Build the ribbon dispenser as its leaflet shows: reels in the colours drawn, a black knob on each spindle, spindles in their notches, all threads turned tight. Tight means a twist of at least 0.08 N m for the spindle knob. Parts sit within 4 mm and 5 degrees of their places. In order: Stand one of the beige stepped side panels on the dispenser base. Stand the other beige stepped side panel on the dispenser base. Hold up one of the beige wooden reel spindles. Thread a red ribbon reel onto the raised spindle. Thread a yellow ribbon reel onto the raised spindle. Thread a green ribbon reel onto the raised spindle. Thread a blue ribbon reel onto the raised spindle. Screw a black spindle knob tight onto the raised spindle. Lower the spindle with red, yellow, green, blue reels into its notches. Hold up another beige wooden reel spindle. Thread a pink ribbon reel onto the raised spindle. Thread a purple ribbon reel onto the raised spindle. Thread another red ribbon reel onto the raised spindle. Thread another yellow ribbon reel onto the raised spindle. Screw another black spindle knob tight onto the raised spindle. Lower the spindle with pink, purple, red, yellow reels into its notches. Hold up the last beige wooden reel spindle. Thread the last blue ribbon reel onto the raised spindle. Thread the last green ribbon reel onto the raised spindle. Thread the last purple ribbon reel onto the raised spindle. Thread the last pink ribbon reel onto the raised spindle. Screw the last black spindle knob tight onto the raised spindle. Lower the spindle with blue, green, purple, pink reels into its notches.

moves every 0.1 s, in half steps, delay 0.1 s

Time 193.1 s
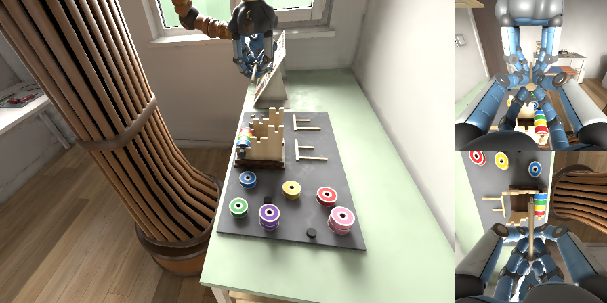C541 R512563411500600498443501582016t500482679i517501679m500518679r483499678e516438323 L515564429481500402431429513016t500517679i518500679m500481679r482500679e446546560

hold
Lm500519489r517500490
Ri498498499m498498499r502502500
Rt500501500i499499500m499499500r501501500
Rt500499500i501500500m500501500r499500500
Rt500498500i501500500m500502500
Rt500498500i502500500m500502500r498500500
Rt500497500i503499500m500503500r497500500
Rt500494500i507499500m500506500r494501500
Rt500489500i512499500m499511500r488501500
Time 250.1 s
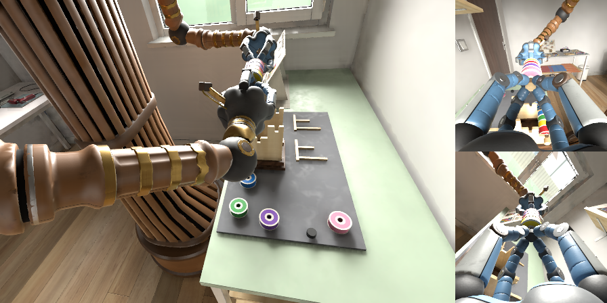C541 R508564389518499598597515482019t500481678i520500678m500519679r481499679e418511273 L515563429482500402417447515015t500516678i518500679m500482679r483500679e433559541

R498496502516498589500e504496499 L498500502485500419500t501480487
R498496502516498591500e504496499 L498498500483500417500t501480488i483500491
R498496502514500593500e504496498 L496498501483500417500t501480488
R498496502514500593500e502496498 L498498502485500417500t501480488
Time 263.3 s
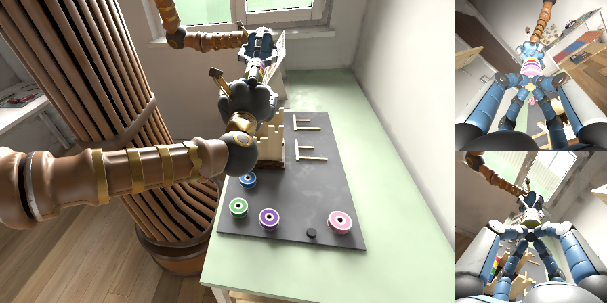C541 R508563389518501598593531482023t500478677i521500676m500520676r479500677e407523281 L515564429482499402402508518015t500516679i518499679m500481679r483499679e430562534

R498498502506500533500e497508504 L496498503484500407500t502481488
R498498502506500533500 L498498502484500407500t502481488
R498498502506500533500e506496497 L498498502482500408500t502481488e495508476
R498500502506500533500e499504504 L498498502482500408500t502481488
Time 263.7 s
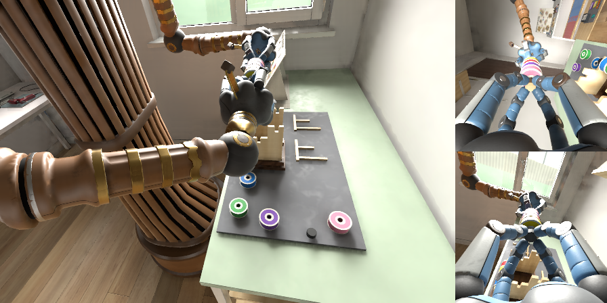C541 R508563389518501598582555485023t500478677i521500676m500520676r479500677e408523281 L515563429482499402432572512015t500516679i518499679m500481679r483499679e428564529

R498500502506500533500r504500498 L498498502484500407500t502481488
R496498503506500533500e505494495 L496498503484500407500t502481488
R496498501506500533500e498504502 L498498502484500407500t502481488
R498498500506500533500e498504502 L498498502482500408500t502481488i483500491
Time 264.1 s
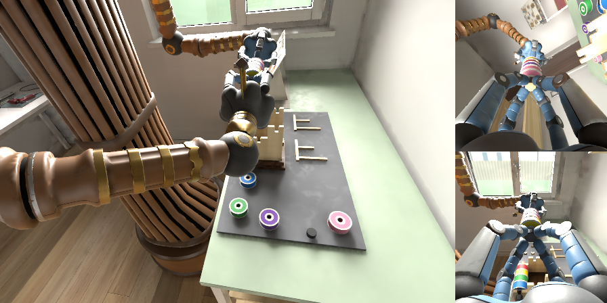C541 R508564389518500598565575488023t500478677i521500676m500520676r479500677e407523281 L515563429482500402496600500015t500516679i518499679m500481679r483500679e427565525

R498498502504500534500 L496498503482500408500t502481488
R498498502504500534500e502500500 L498500502484498407500t502481488e498502488
R498498502506500533500 L498500502484500409500t502481488r519500489
R498498502506502533500e504500499 L496498502488500439500t502481488
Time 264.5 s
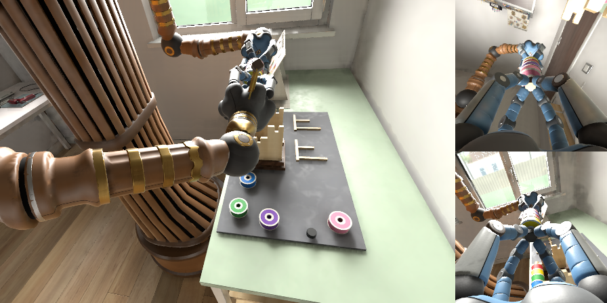C541 R508563389518501598543590492023t500478677i521500676m500520676r479500677e408522281 L515564429482499402562578488015t500516679i519499679m500481679r483499679e427566522

R498500502507500537500e498504502 L498498502495500476500t502481488
R498498502507500539500e499506504 Lt502481488
R498498502507500537500e495508507 Lt502484491i487500494m499525485r514500493
R498498502505500524500 Lt502486492i488500494m499523486r512500494
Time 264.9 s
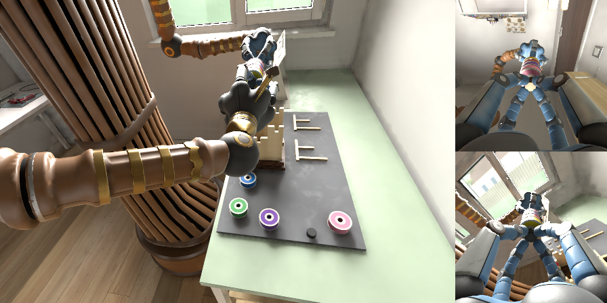C541 R508563389518501598515599497023t500478677i521500676m500520676r479500676e407523281 L515563429482499402570570487015t500516679i519499679m500481679r483499679e427566521

R498498502501500508500 Lt502486492
Lt502485492m500524486r513500493
Lt502485492
R498498502500500502500 Lt502485492
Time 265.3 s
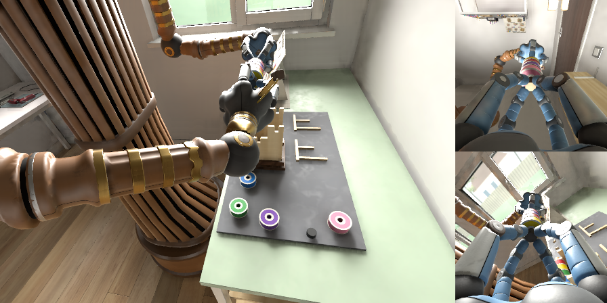C541 R508563389518501598511599497023t500478677i521500676m500520676r479500676e408523281 L515563429482499402570571487016t500517679i519500679m500481679r482500679e426566521

R498498502505502522500e503496496 Lt502485491
R498500502508502547500i497501498m500497498e502498498 Lt502485491
R496500503509500557500e502502502 Lt502485491
R498498502511500557500e500502502 Lt502485491
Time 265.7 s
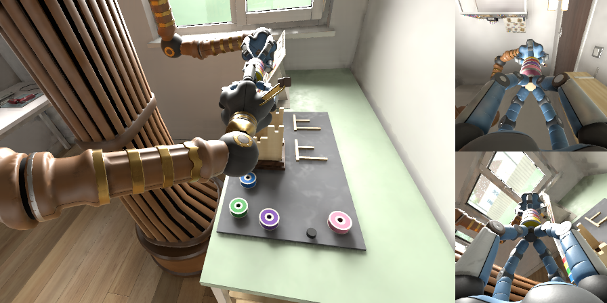C541 R508564390518501598482598503022t500478677i521501676m500520675r479500676e408523281 L515563429482499402570571487016t500516679i519500679m500481679r482500679e426566521

R498498502511500553500e497506504 Lt502485491
R498498502508500547500i497501499m499498499e498504502 Lt502485491i487500493m500525485r514499493
R498498502507500539500m498498499r504498498 Lt502483490i485500492m500527483r516499491
R498498502506500533500e507492495 Lt502481489i483500490m500529481r519499489
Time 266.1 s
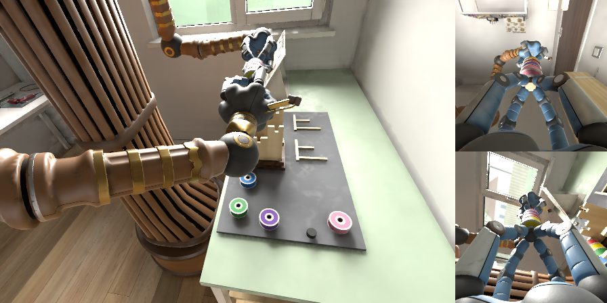C541 R508563390518500598448585510022t500478677i521500676m501520675r479501676e408523281 L515563429482499402569571487016t500516679i518499679m499481679r482500679e426566521

R498498502504500528500e500500500 Lt502481488i482501489m501530480r520499488
R498498502503500520500 Lt502481488
R498498502502500512500i497502498r504497498e498504502 Lt502481488i483501490
Lt502481488
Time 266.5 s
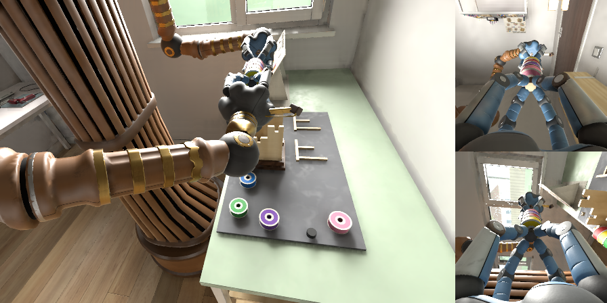C541 R508563389518501598435575511023t500478677i521500676m500520675r480501676e408523281 L515563429482499402569571487015t500516679i518499679m499481679r483500679e426566521

Lt502481488
Rr503497499 Lt502481488
Lt502481488
R496500503502500512500r503498499 Lt502481488
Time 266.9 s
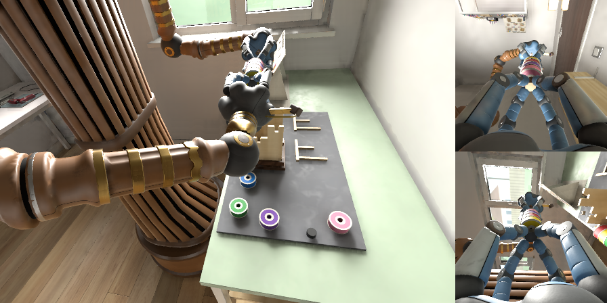C541 R508563389518501598435575511023t500478677i522501676m500520675r480500676e408523281 L515563429482499402569571487015t500516678i518499679m500481679r483500679e426566521

R496498503505500526500e505494495 Lt502481488
R498498502506500528500i496500498e498504502 Lt502481488
R498498502505500526500 Lt502481488
R498498502503500522500e500500500 Lt502484491i487501493m501525484r514499493
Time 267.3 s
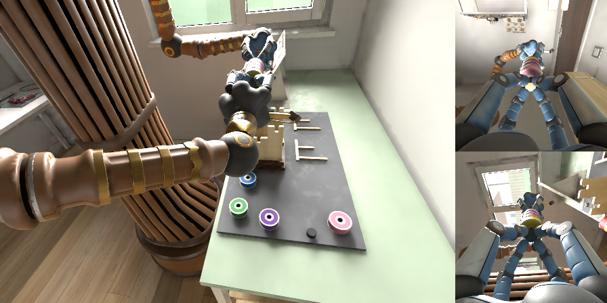C541 R508563390518500598421560514022t500478677i521501676m500520675r480500677e408522281 L515563429482499402570571487015t500516678i518499679m500481679r483500679e426566521

R498500502502500516500i496501499 Lt502484491m501526484r515498492
Rt500501500r503500499 Lt502483489i485501491m501528482r517498490
R498498502500500502500 Lt502481489i482501490m501530481r520498489
Rr503500498 Lt502481489
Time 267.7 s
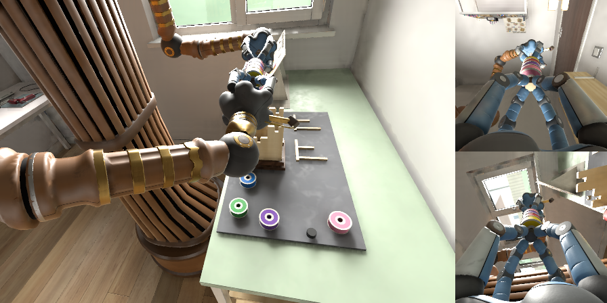C541 R508564389518500598417554515022t500478677i521500676m500520675r479500677e408522281 L515563429482499402569571487015t500516678i518499679m500481679r483499679e426566521

Rr504499498 Lt502481488
Rt500502499i496502498m500496499 Lt502481488m501530480
R498498502502500512500t499504498i493502496m500493497r507499496e502500500 Lt502481488
R498498502505500526500i492502496r508499496e500500500 Lt502481488
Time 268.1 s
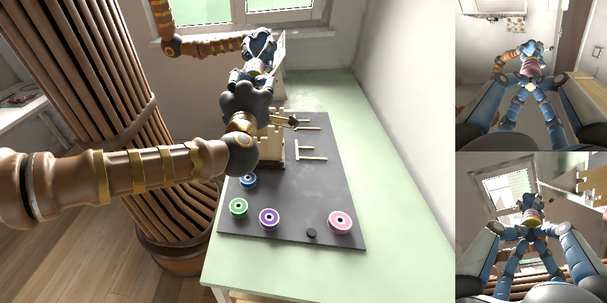C541 R508563389518501598415551515022t500479677i521500676m500520676r480500676e408522281 L515563429482499402570571487015t500516678i518499679m500481679r483499679e426566521

R498498502506500529500m499493496e497506504 Lt502481488
R498500502505500526500m498493496 Lt502481488
R498498502503500520500 Lt502481488
R498498502502500516500i493503496r507498496 Lt502481488
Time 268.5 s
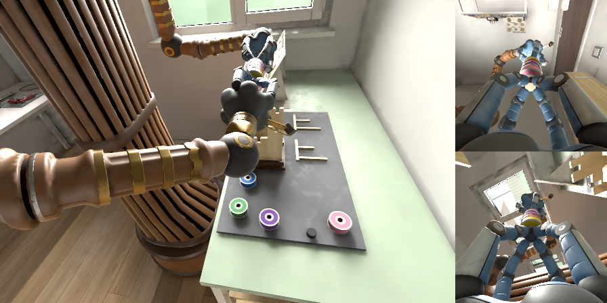C541 R508563389518500598407533517021t500479677i521500676m501519675r480501676e408522281 L515563429482499402569571487015t500516678i518499679m500481679r483500679e426566521

Ri493504496 Lt502481488i483502490
R498498502501500504500 Lt502481488
Lt502481488
Lt502481489
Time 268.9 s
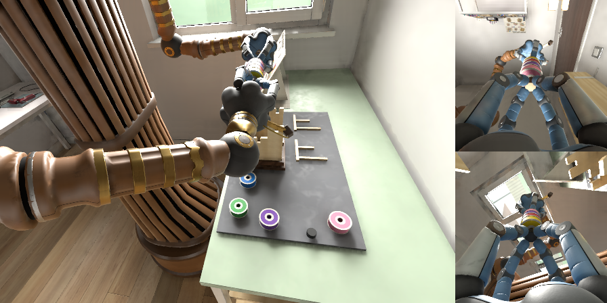C541 R508563389518500598406529517021t500479677i521500676m501519675r480501676e409521280 L515563429482499402569571487015t500516678i518499679m500481679r483500679e426566521

Rt500503498i494504497m498494497r506498497 Lt502481489
R498500502t500501499i497502499m499498499r502499499 Lt502481489
Rt500499500i501500500m500501500r499500500 Lt502481488i483502491
Rt500499500i501500500m500501500r499500500 Lt502481488
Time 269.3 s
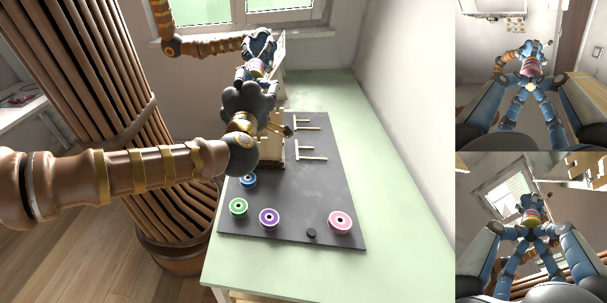C541 R508564389518500598406529517023t500478677i521500676m501520676r479501676e409521280 L515563429482499402569571487015t500516679i518499679m500481679r483499679e426566521

Rt500498500i502500500m500502500r498500500 Lt502481488r519498489
Rt500497500i502500500m499502500r498499500 Lt502484491i487501493m501525484r514498493
Rt500495500i505500500m499505500r495499500 Lt502486492i488500494m500523486r512499494
Rt500488501i512500501m499514501r488499501 Lt502486492
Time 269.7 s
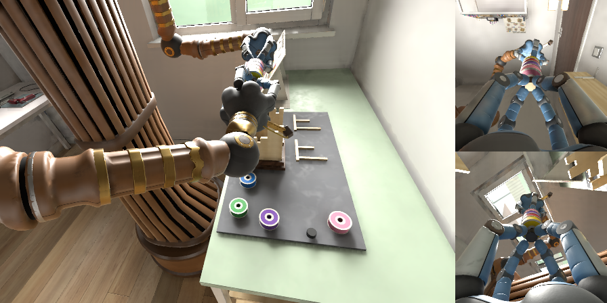C541 R508564389518500598406529517029t500475677i524499676m501523676r477501676e409521280 L515563429482499402570571487016t500516679i519500679m501481679r483499679e426566521

Rt500487502i515501502m499516503r485499502 Lt502486492
Rt500489502r487500502 Lt502486492m499524485
R496500503 Lt502486492
Rr496500501 Lt502486492r513500493
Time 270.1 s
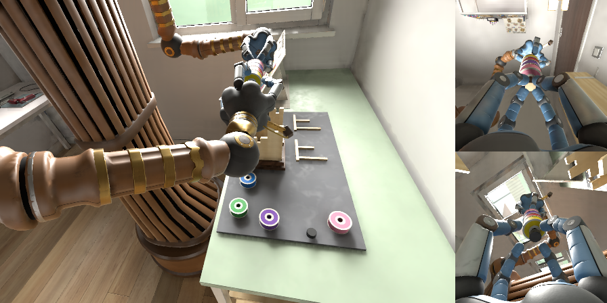C541 R508564389518500598406529517058t500461679i538500678m500538679r462500678e409521280 L515563429482500402570571487016t500516679i519500679m501481679r483499679e427566521

Lt502486492
R498502502 Lt502486492i488499494
R498504502 Lt502486492
R498504502 Lt502486492
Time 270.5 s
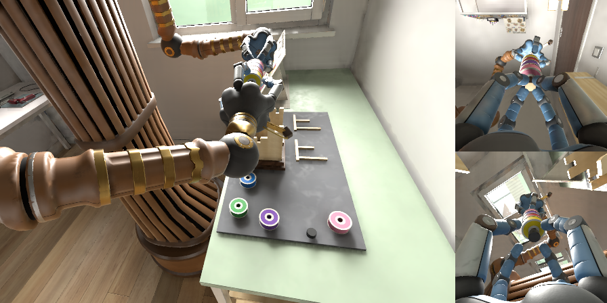C541 R508564389518500598406529517059t500461679i539500678m500539679r461500679e409522280 L515563429482500402570571487016t500516679i519500679m501481679r483499679e427566521

Lt502486492
Lt502486492r513500493
Lt502486492
Rm500501500 Lt502486492
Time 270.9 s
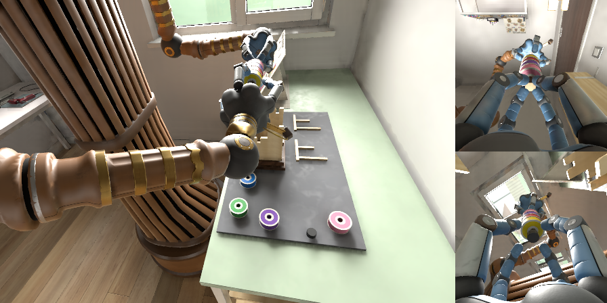C541 R508565389518500598406529517059t500461679i539500678m500539679r461500679e409522280 L515563429482500402570571487016t500516679i519500679m501481679r483499679e427566521

Rt500493502i512500504m500508502r489500503 Lt502486492m499524486
Rt500472506i535500508m500528506r466500507 Lt502486492
Rt500449504i579500495m500552504r421500495 Lt502486492
Rt500446499i587500480m500557499r412500481 Lt502486492r513501493
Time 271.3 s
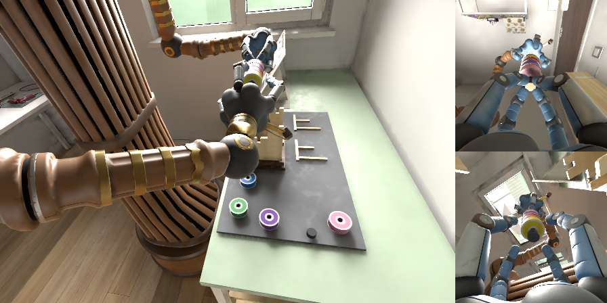C541 R508565389518500598406529517113t500433685i575500686m500565685r425500686e409522280 L515563429482500402570571487016t500516679i519500679m501481679r483499679e427566521

Rt500460495i568500474m500545494r432500474 Lt502486492m498524485
Rt500478495 Lt502486492i488499494
Rt500489497i515500489m500510497r488500490 Lt502486492
Rr492500493 Lt502486492
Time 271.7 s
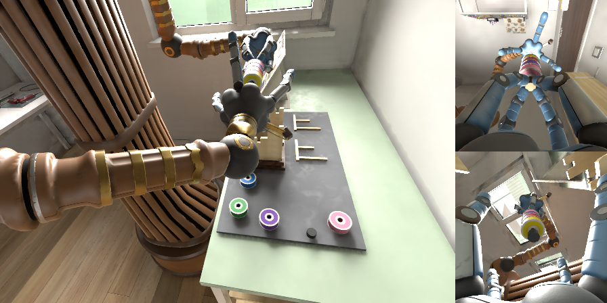C541 R508565389518500598406529517195t500391680i643500660m500609679r362500665e409522280 L515563429482500402570571487016t500516679i519499679m500481679r483499679e427566521

Rt500497499i503500497 Lt502486492
Rt500500499r493500494 Lt502486492
R498498502498500486500t500508500m500496500 Lt502486492
R498498502491500447500t500514500m500490500 Lt502486492
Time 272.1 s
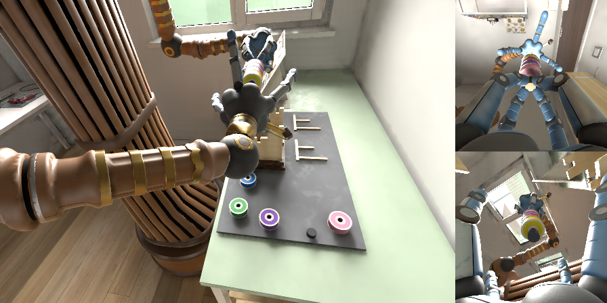C541 R508565389518500598407533517195t500391679i643500660m500609679r356500659e408523281 L515563429482500402570571487016t500516679i519499679m500481679r483499679e427566521

R498498502485500413500t500512500m500489500 Lt502486492
R499498504481500402500t500509500m500489500 Lt502486492
R499498504481500400500t500506500m500489499 Lt502486492
R498498502481500400500t500505500m500489500 Lt502486492
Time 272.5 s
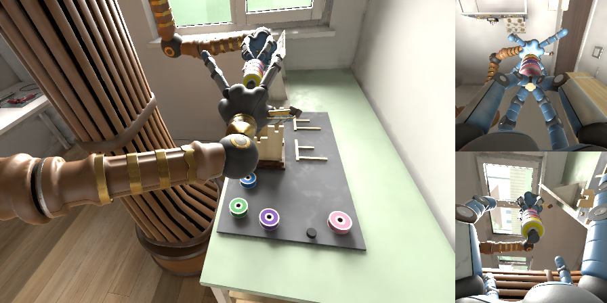C541 R508565389518500598453588508169t500406679i642500661m500594679r354500658e399535292 L515563429482500402570570487016t500516679i519499679m500481679r483499679e427566521

R498500502481500402500t500505500m500489500 Lt502486492
R500500502482500406500t500506500m500488500e484540548 Lt502486492
R498500502482498410500t500507500m500489500e496524529 Lt502486492
R498498502482498412500t500508500m500489500e501508510 Lt502486492
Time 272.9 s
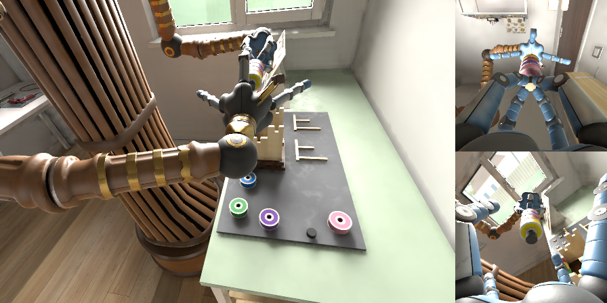C541 R508565389518501598525597495147t500413679i642500661m500580679r354500658e395543303 L515563429482500402570571487016t500516679i519499679m500481679r483499679e427566521

R498498502485498413500t500508500m500488500e506498497 Lt502486492
R501496506484490440500t500508500m500488500e532480468 Lt502486492
R502492512481480476500t500508500m500488500e566458435 Lt502486492
R504488516477472495500t500508500m500488500e591446428 Lt502486492
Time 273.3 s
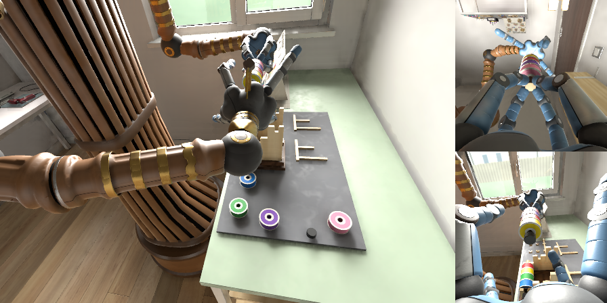C541 R508564391511506599565575488123t500423679i642500661m500566679r354500658e401539296 L515563429482500402570570487016t500516679i519499679m500481679r483499679e427566521

R506486517473468497500t500508500m500490500 Lt502486492
R505486520471466498500t500510500m500495500 Lt502486492
R503486522471464498500t500512500m500496500e607460468 Lt502486492
R503486522471464496500t500512500e610458478 Lt502486492
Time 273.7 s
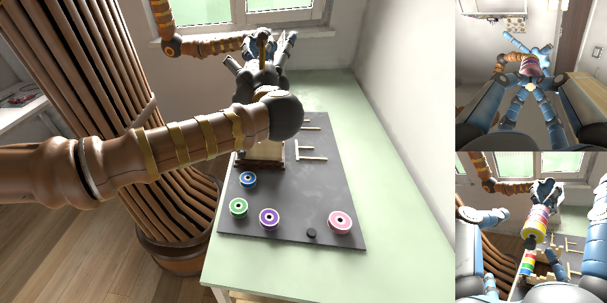C541 R509562394486527595569571490103t500435679i642500661m500558679r354500658e425528285 L515564429482500402570571487016t500516679i519499679m500481679r483499679e427566521

R503486522469466496500t500501499m500495499 Lt502486492
R503486522467468494500t500503499i501500499m500492498r502500502 Lt502486492
R503486524467472492500t500503500i504500497m500501500r500499500 Lt502486492r514500492
R503488524466476488500t500505500i503500497m500497500r501500500 Lt502486492
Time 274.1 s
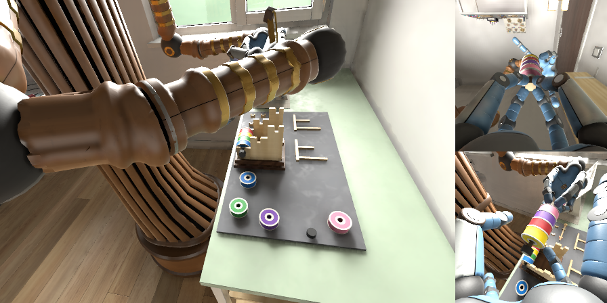C541 R509561398465550580575566491091t500441678i642500661m500552678r355500658e450515281 L515564429482500402570571487016t500516679i519499679m500481679r483499679e426566521

R501488526463480483500i504500496m500504501r499500499 Lt502486492
R499488526463484479500t500501500 Lt502486492
R497488525463488477500r495500496 Lt502486492
R499490524462492475500r497500497 Lt502486492
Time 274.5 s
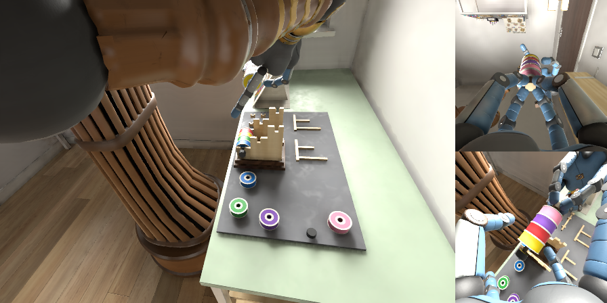C541 R510559402465574557585551485091t500444678i646500658m500555679r355500659e469498282 L515563429482499402570571487016t500516679i519499679m500481679r483499679e426566522

R499492522464494472500e579418518 Lt502486492
R497498523464494472500e580424528 Lt502486492
R497502521464492472500 Lt502486492
R496506519466492472500 Lt502487492
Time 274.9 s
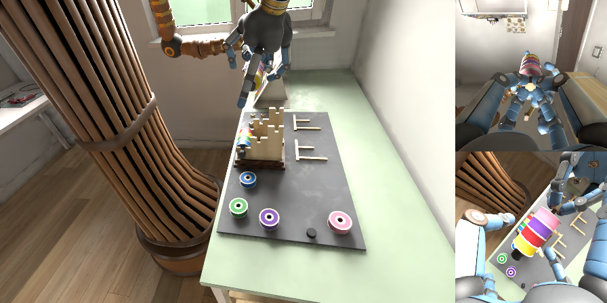C541 R511560406480593532594527479091t500444678i646500657m500555679r354500657e487482288 L515563429482499402570571487016t500516679i519499679m500481679r483499679e426566521

R496512519468492470500 Lt502487492
R496514517470492472500 Lt502486492
R496512513475494477500 Lt502486492
R497506508484496486500 Lt502486492
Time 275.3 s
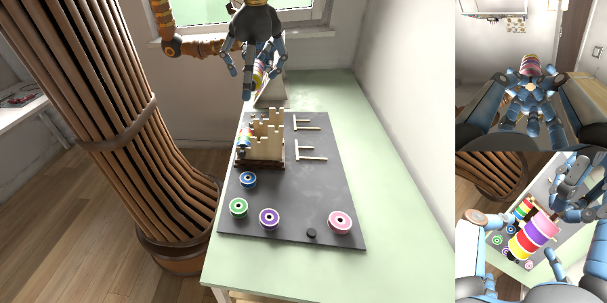C541 R511563409499600510598503480091t500444678i646500657m500555679r354500657e502474300 L515563429482499402570571487016t500516678i519499679m500481679r483499679e426566522

Lt502487493
Lt502487493
Lt502487493
Lt502486492
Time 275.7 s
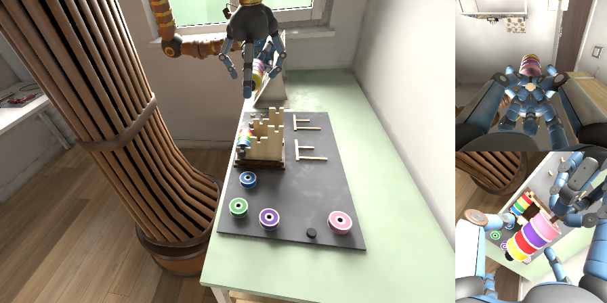C541 R511563409501600507598501481091t500444678i646500657m500555679r354500657e503474302 L515563429482500402570571487016t500517679i519500679m500481679r483499679e426566522

R496498501500500498500 Lt502486492
Rt500504500m500496500 Lt502486492
Rt500509500m500490500 Lt502486492
Rt500511500m500488500 Lt502486492
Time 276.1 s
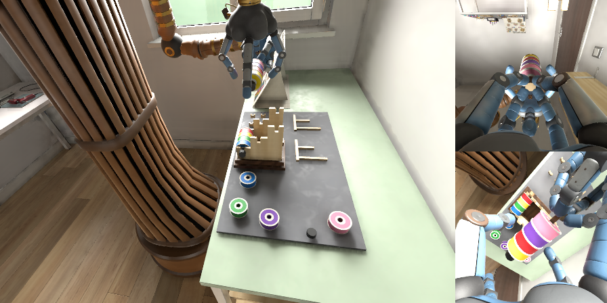C541 R511563409502600507598500481084t500448678i646500657m500552679r354500657e503474302 L515563429482499402570571487016t500517678i519499679m500481679r483499679e426566522

Rt500511500m500488500 Lt502486492
Rt500511500m500488500 Lt502486492
Rt500511500m500488500 Lt502486492
Rt500501500m500498499 Lt502486492
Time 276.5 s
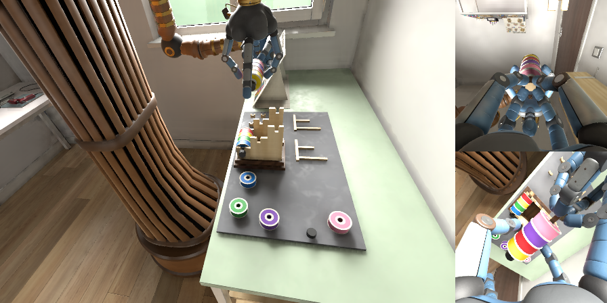C541 R511563409501600507598500481055t500463679i646500657m500538679r354500657e503474302 L515563429482500402570571487016t500517678i519499679m500481679r483499679e426566522

Rt500503498i497500503m500493497r503500503 Lt502486492
Rt500507496i493500506m500487494r507500506 Lt502486493
Rt500511496i492500506m500483493r507500506 Lt502486492
Rt500510496i492500506r508500506 Lt502486492
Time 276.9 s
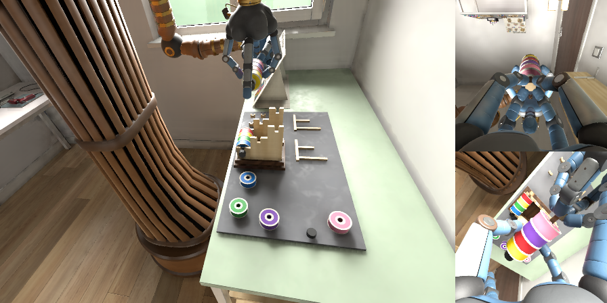C541 R511563409501600507598500481052t500464678i640500662m500535678r359500662e503474302 L515563429482499402570571487016t500517679i519499679m500481679r483499679e426566522

Rt500510496i492500506r508500506 Lt502486492
Ri492500505m500484493r508500506 Lt502486492
Ri492500505r508500505 Lt502486492
Ri492500505r508500505 Lt502486492
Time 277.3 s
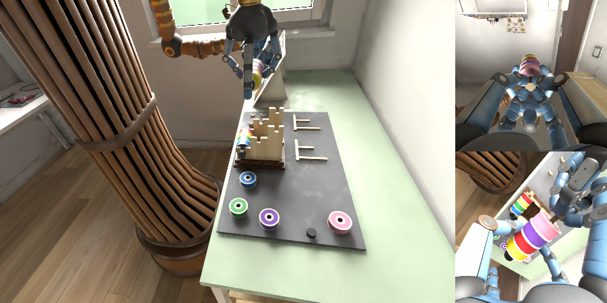C541 R511563409501600507598500481051t500464678i630500669m500535678r368500669e503474302 L515563429482499402570571487016t500516679i519499679m500481679r483499679e426566522

Ri492500505r508500505 Lt502486492
Ri492500505r508500505 Lt502486492
R498500498i491500504r508500504 Lt502486492
Ri492500504 Lt502486492
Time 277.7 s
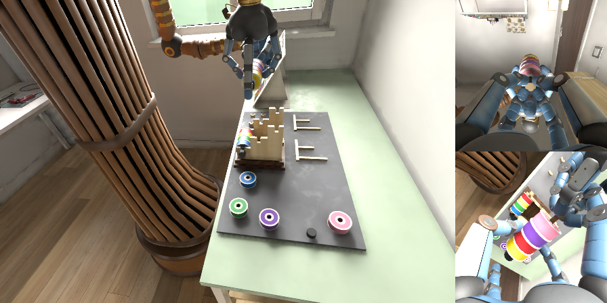C541 R511563409501600507598500481051t500464678i621500674m500535678r378500675e503474302 L515563429482499402570571487016t500516679i519499679m500481679r483499679e426566522

Lt502486493
Rr504500502 Lt502486493
Lt502486493
Lt502488494i490499495m499521488r512500494
